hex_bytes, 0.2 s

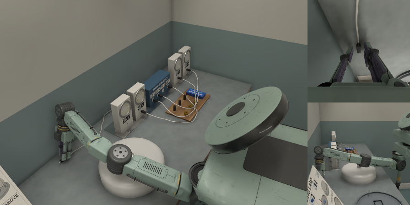R -486 940 852, -20 95 -24, 76 0 -65, 30. Base. Camera 976, -2 60 80, 100 4 0

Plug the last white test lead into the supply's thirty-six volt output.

82280086081280E7FAC00800800800
